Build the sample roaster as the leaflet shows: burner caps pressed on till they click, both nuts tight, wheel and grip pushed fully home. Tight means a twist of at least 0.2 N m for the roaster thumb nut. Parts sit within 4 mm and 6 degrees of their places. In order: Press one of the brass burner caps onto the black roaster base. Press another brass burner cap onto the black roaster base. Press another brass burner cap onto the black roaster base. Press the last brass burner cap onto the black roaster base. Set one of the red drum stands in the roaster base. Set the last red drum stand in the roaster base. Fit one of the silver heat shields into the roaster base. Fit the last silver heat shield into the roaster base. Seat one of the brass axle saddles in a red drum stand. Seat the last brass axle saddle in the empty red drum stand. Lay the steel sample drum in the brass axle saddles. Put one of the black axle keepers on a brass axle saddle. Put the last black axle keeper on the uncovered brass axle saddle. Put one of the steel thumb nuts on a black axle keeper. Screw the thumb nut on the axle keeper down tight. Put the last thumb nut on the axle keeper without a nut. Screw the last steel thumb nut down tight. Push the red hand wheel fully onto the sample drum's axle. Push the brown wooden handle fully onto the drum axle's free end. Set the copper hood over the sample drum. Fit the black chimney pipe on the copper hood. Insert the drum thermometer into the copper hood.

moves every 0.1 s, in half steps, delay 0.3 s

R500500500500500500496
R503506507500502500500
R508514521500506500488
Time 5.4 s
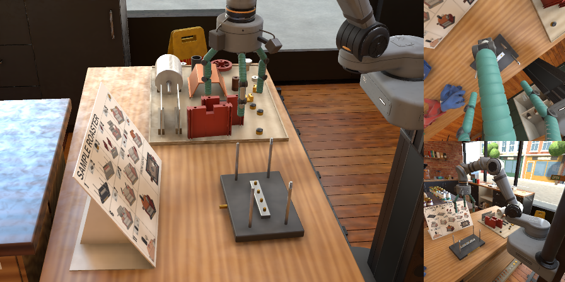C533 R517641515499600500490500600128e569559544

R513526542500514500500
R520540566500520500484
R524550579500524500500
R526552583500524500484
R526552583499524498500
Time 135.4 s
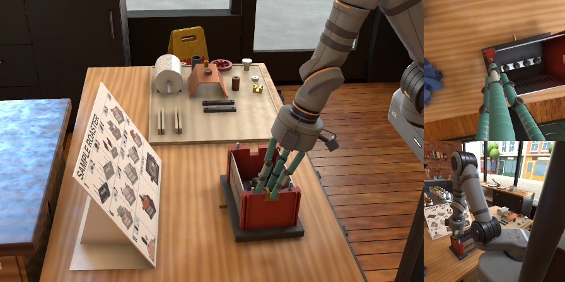C533 R537682484466594495442483579027e585559489

R502504504500502515500
R500504504
R500504504500502500500
hold
hold
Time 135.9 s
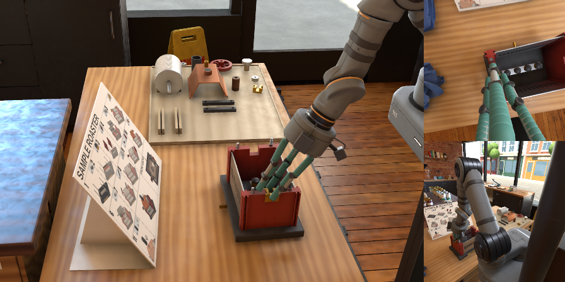C533 R537682484452588494445475580028e595563487

hold
hold
R500500500500500500500
hold
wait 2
R498500501500500500510
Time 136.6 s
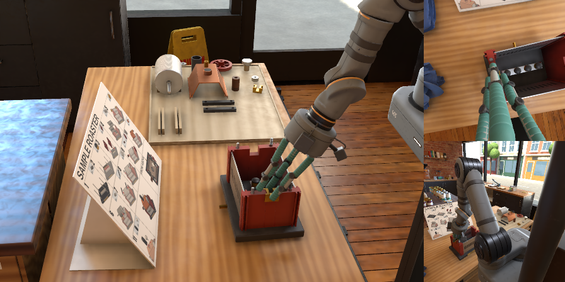C533 R537682484452588494445476580028e595563487

R498500501500500500506
hold
hold
R501498502
R502494504
R500488504500502500500
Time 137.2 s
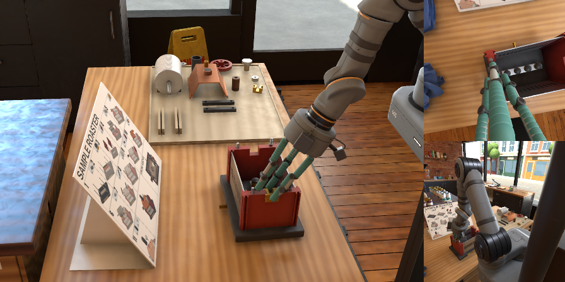C533 R537682484452588494445476580034e595563487

R501478502
R500470500
R500470500
R500478500
R500488500
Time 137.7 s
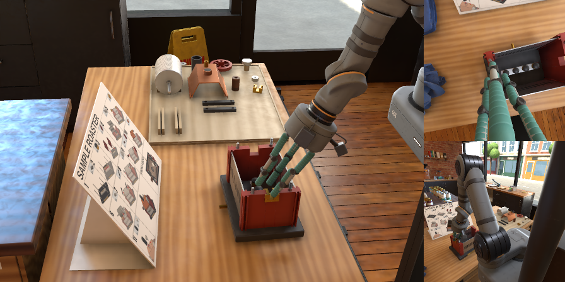C533 R537678485452588494446475580034e597560487

R500496500
hold
hold
B500497500
B500486500
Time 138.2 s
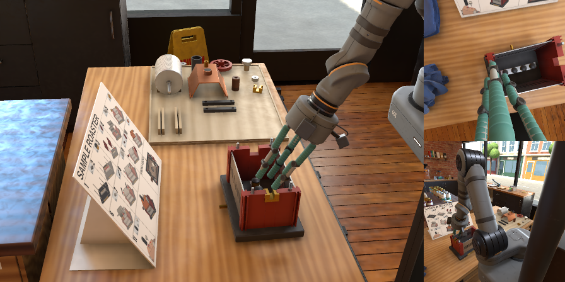C533 R537674485452588494445476580034e599557487

B500471500
B500459500
B500457500
B500465500
B500481500
hold
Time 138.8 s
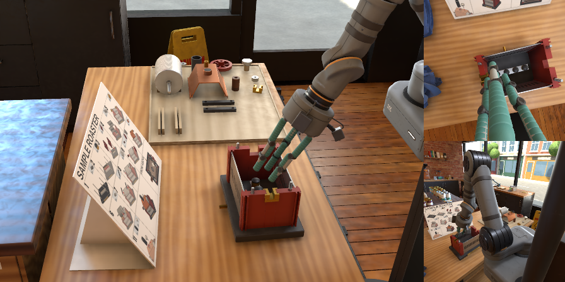C533 R536674496452588495446475580034e598557498

hold
hold
hold
hold
hold
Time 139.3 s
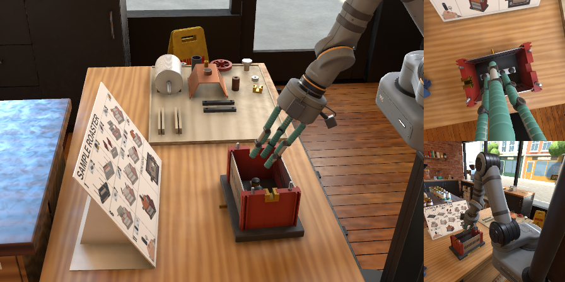C533 R535674505452588494445475580034e597557508

hold
R501484506
R500470520499502498500
R501474535498502496500
R502484547498502496500e497478532
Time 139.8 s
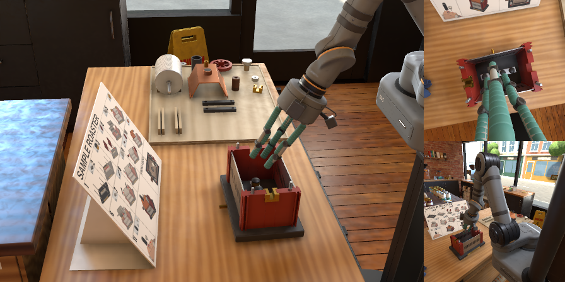C533 R535674506452588494445476580034e598556508

R502486552497502495500e500484533
R505490562499504494500e499490531
R506496583499504494500e488494545
R505504597498506492500e479498554
R505510606498506490500e472502559
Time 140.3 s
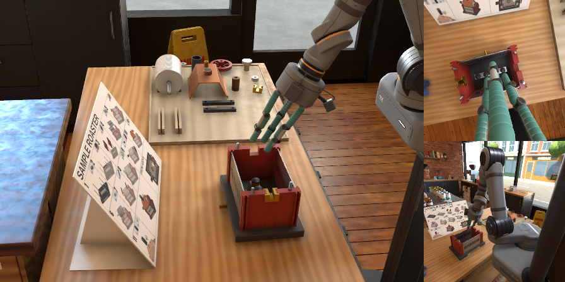C533 R536668517455589495446478582034e598551516

R508514607499506489503e468506564
R510518606499506489500e469512565
R508520607499506489500e468518568
R509522609499506489500e469516572
R508520607500506491500
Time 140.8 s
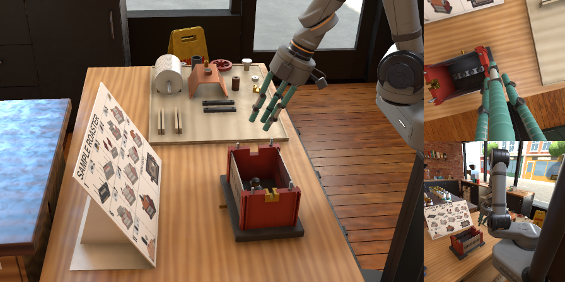C533 R538670545463593495449484585036e591552533

R508520607500508491500
R508520607500508491500
R506522608500506491500
R505520606500506491500
R507520605500508491500
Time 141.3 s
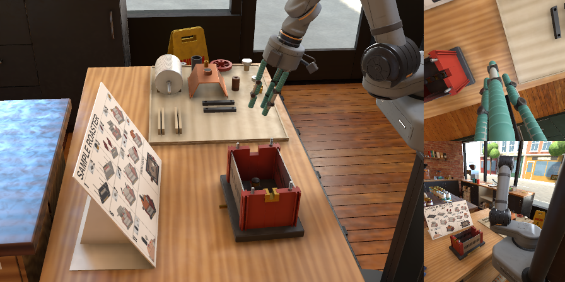C533 R540675575472596496454490588037e582557555

R508520607501508493500
R508520607501506493500e488534574
R506520608502506490503e485540571
R506520608502508490500
R507522605501508493500
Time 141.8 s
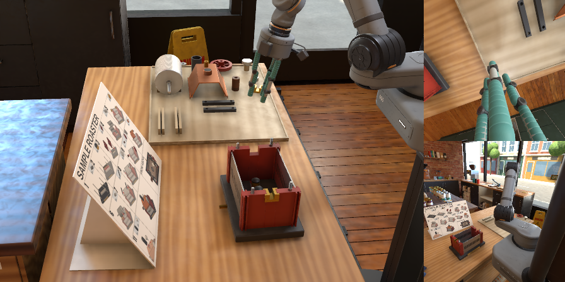C533 R542681604480598497458494591037e577564578

R508522607501506493500
R506522608503506492500
R506522608503508492500
R507524605503508492500
R507524605503506492500
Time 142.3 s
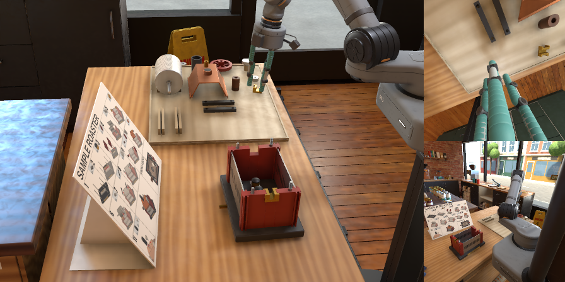C533 R544687634489599498463498593040e574576600

R505526601504506494500
R504526589502506495500
R503526567503504496500
R501524544504502498500
R499520522
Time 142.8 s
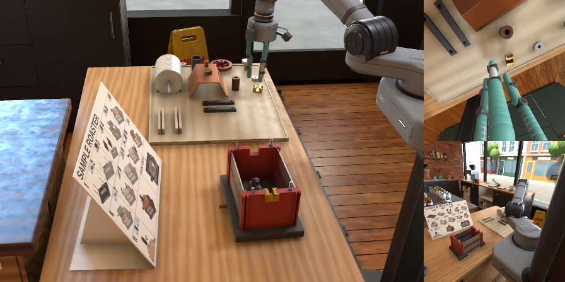C533 R547694663498600499470500595040e573594620

R497514508
R499510503
hold
hold
hold
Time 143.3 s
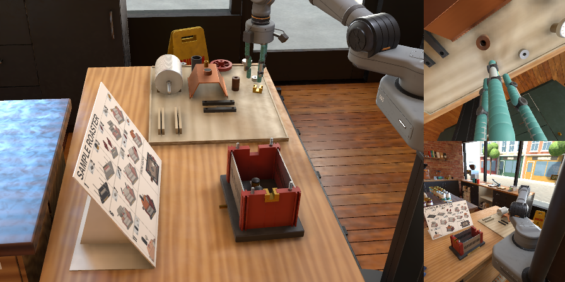C533 R547699671500600500471500596040e574601625

R499506498
R499514498
R496522497500502500500
R496528497
R499530498
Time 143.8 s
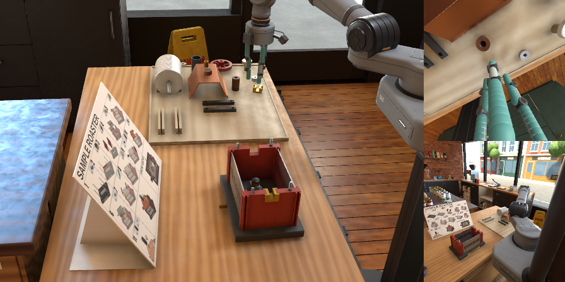C533 R547701671500600500471500596040e573602625

R500526500
R500518500
R500510500
R500506500
hold
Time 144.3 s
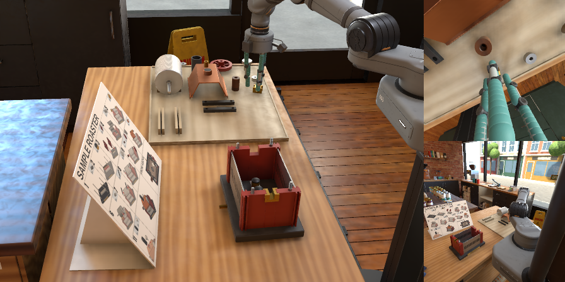C533 R547708671500600500472500596040e573607626

hold
R500500500499500498475
hold
R500500500500500500500
hold
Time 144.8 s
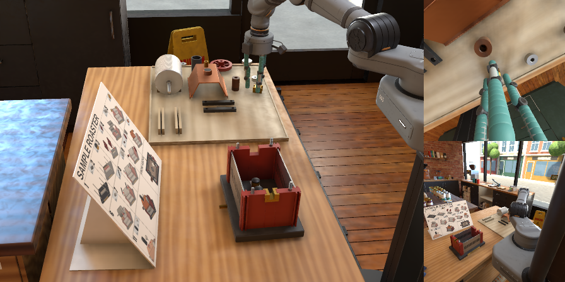C533 R547709671500600500472500596039e573608626

hold
hold
hold
hold
R500490500
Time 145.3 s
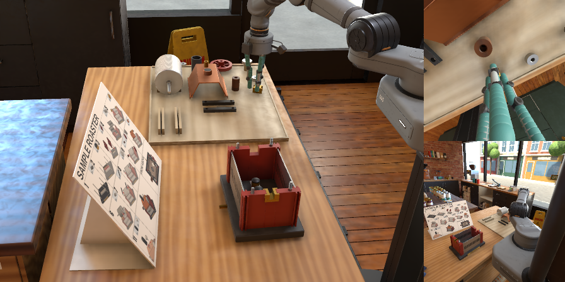C533 R547709671500600500472500596024e573608626

R500480500
R500472500
R500468500
R500474500
R501484497
hold
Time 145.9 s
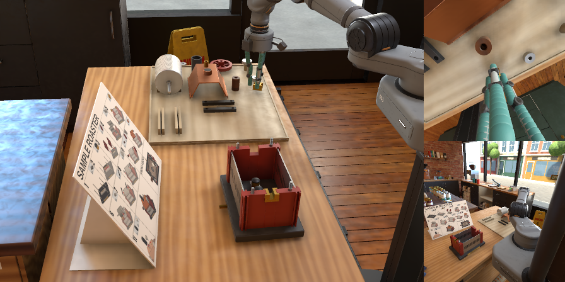C533 R546704671500600500472500596023e573604625

hold
hold
hold
B500504500
B500513500
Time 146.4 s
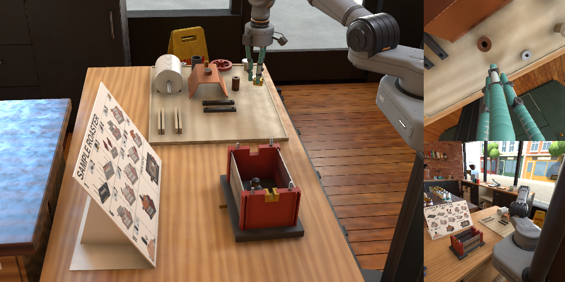C533 R547701671500600500472500596023e573602625

R499498498 B500521500
B500519500
hold
hold
hold
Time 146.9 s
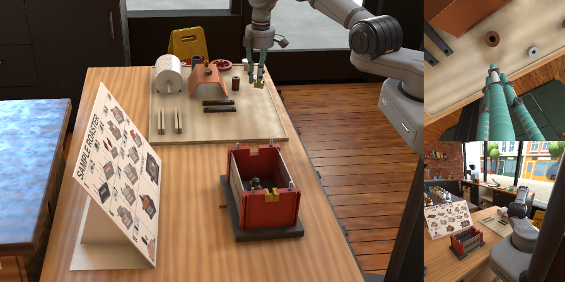C533 R547701663500600500472500596023e574602618

hold
hold
hold
hold
hold
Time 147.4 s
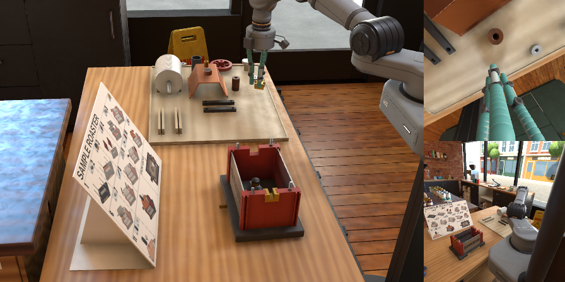C533 R547702664500600500472500596023e574602618

hold
hold
hold
hold
hold
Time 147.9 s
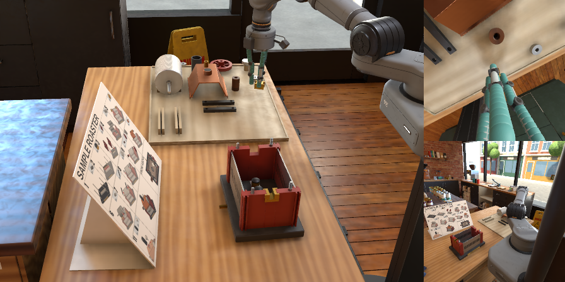C533 R547701664500600500472500596023e574602618

hold
hold
R500492500
R499482498
R497470488
R494460474
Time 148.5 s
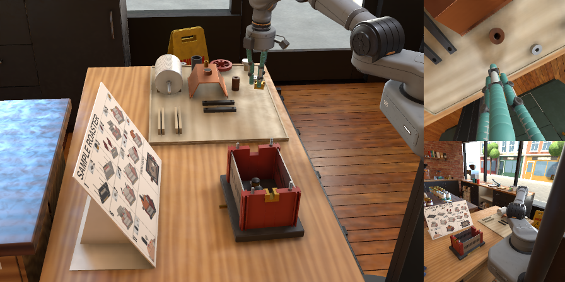C533 R547701664500600500472500596023e574602618

R489450457
R484444441
R482444433
R482448433
R484456441
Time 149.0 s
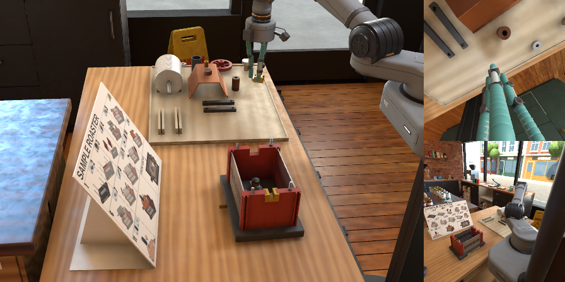C533 R544689655499600501472499596023e572590609

R487464453
R492476468
R497488484
R499494494
hold
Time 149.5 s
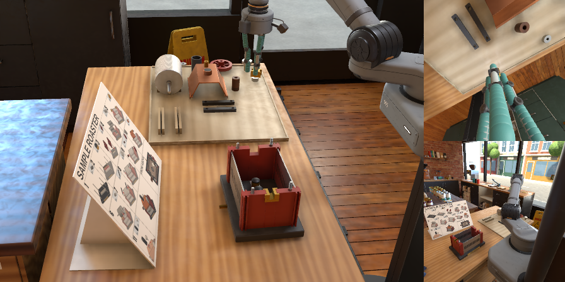C533 R541678640500600500472500596023e571578597

hold
hold
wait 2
Re505488511
hold
R501500502e507488515
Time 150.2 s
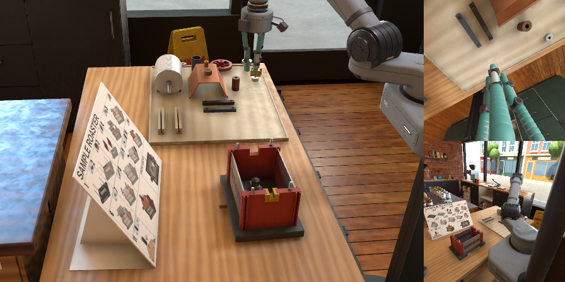C533 R540677640500600500472500596023e571578597

Re510488517
hold
R496498495499502503500e508492507
R482494484499506507500
R463490473497512512500
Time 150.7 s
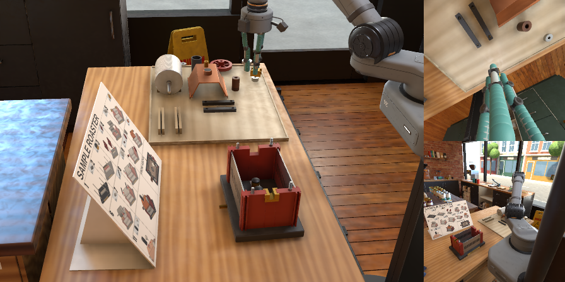C533 R540678640500600500472500596023e572575600

R439482455494518520500
R424476441492524526500
R418472437491528528500
R418470437490532531500
R423466439489536529500
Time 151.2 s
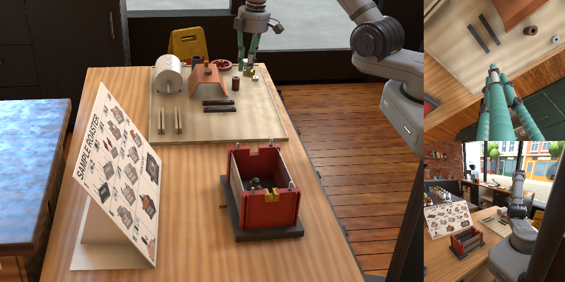C533 R530675632488599498483500599023e573570595

R429462443489538527500
R438462447488538526500
R449462451489540525500
R460464457488542521500
R471468463487542519500
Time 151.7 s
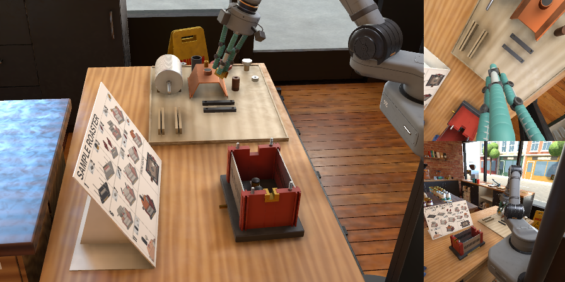C533 R509666615461592498515508598023e573563583

R482472466488542517500
R493476470488544512500
R504480471487544510500
R512486474488544508500
R521490479487544506500
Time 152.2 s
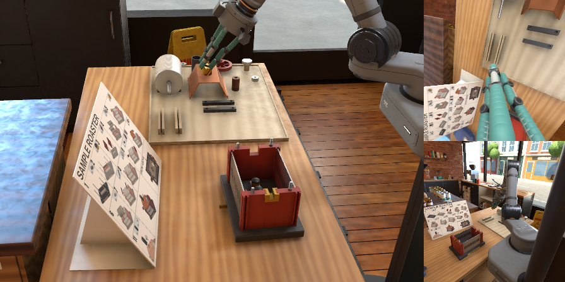C533 R500658605446584507547523585023e575558572

R527496478489546505500
R531500481489546505500
R527502483490546502500
R513502485493546503500e500494476
R502502486493548503500
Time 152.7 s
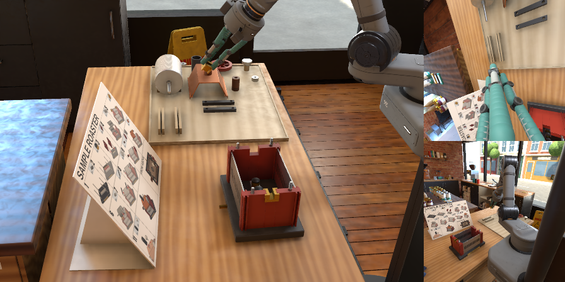C533 R504654598445581521575537555023e580553559

R499506483492548502500
R497506475492546502500
R503508463489544501500
R511510453488546499500
R521514442488546497500
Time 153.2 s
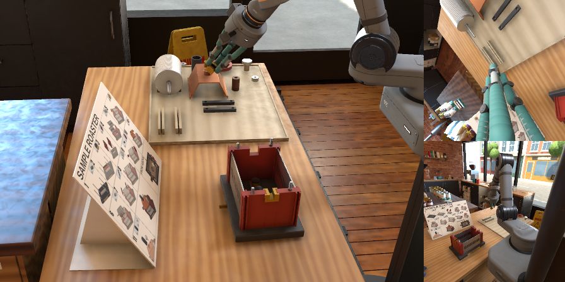C533 R507654594456581538589543512023e579552551

R528520427486544493500
R535522415484542490500
R540522406483542488500
R543522403483538488500
R545518402482534486500
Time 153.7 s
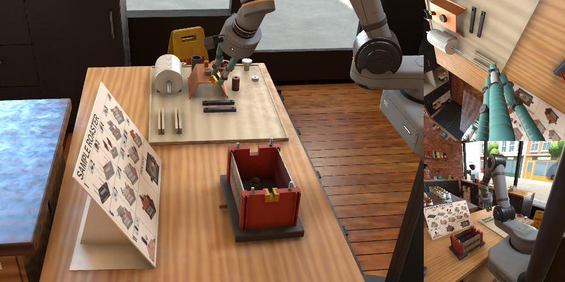C533 R512658577478588543585538464023e571555538

R547514401482532486500
R547512401484528485500
R547510401483526483500
R542516410484522485500
R530532433488516488500
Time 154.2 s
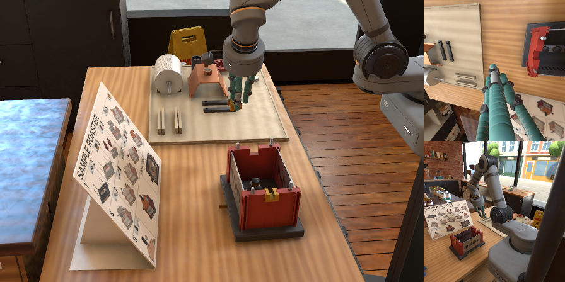C533 R524663553501594533572522434023e569556529

R521542459494510492500
R508540483496506497500
R503530496
R501518502
R498508501
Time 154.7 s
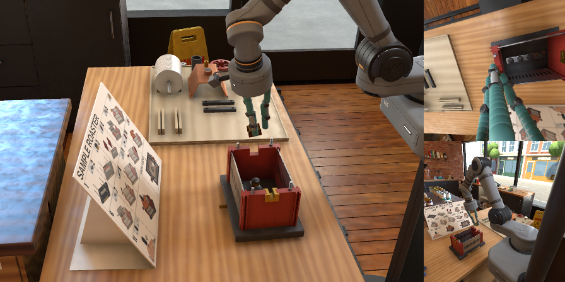C533 R534671531518596521560506420023e563560521

hold
hold
hold
R501500502
hold
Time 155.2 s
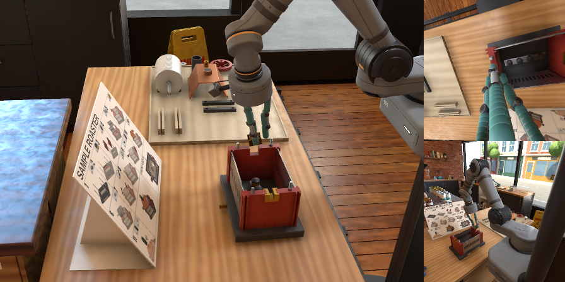C533 R534675531518596520560505420023e561561521

hold
R500502500
R499506498
R498508496
R498508496
R499508498
R501506502
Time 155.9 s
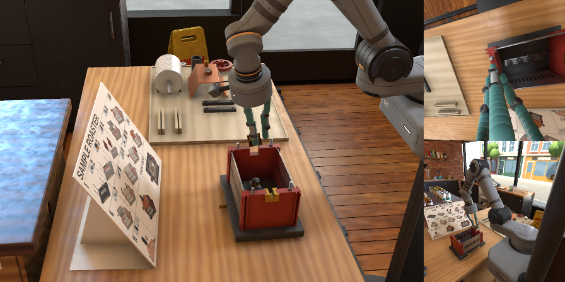C533 R534676531518596520560505420023e560562521

R500504504
R500502504496500497500
R497504504492500497500
R497506504487500500500
R497504504486500502500
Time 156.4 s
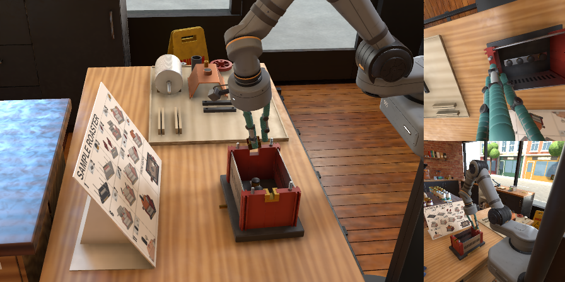C533 R534678531518596519560505420023e559563522

R497504504486500509500
R499506503487498515500
R500508500489498514500
R498510501491500509500
R498508501494500505500
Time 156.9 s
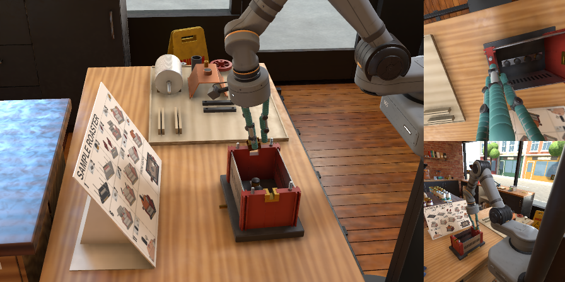C533 R534679532515599508560497420023e561561528

hold
hold
R497502499502500499510
R497502499502500490500
R497504499502500481500
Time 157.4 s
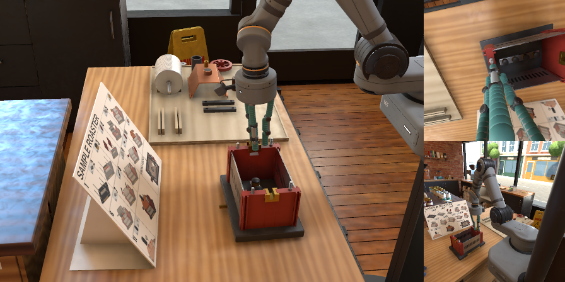C533 R534681532509600502561496421023e562560530

R497506499503500474500
R497504499504500470500
R499504498503500468490
R499506498504500470500
R500508500504500476500
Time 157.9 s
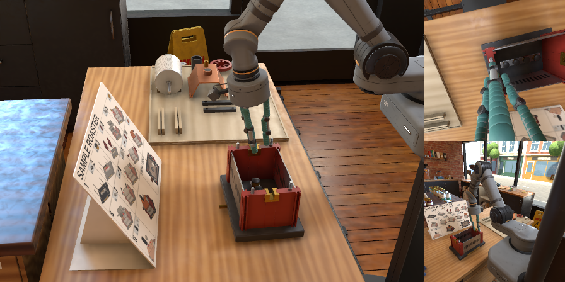C533 R534682532524597504560488421034e553567530

R500508500503500483500
R500508500500500491500
hold
hold
hold
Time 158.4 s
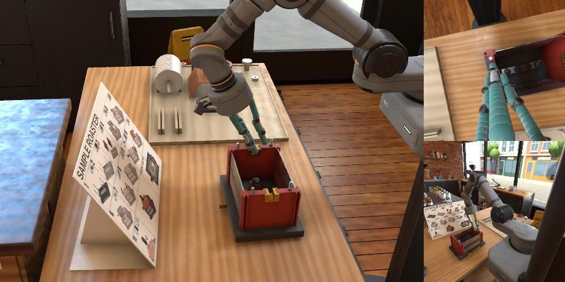C533 R533682532545589507555478420027e544578529

R500500500
hold
hold
hold
R500500500500500500510
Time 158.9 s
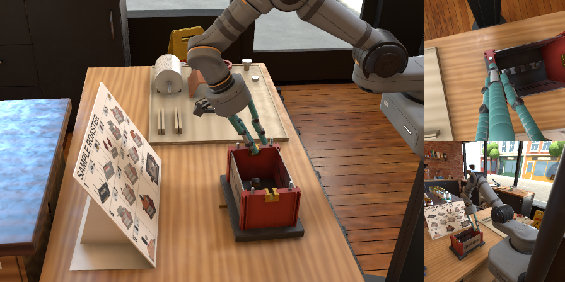C533 R533682532546588506555477420027e543579529

R499500498500500500507
hold
R500500500
hold
R501496502
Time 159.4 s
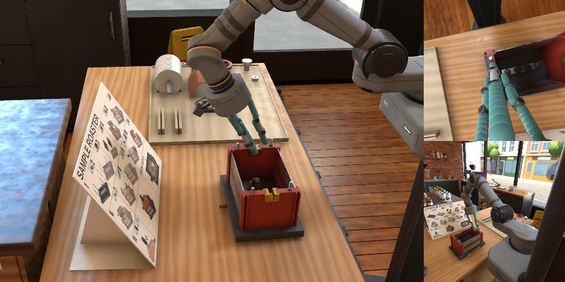C533 R533682532546588506555477420034e543579529

R502488499
R502476499
R500470500
R500470500
R500478500
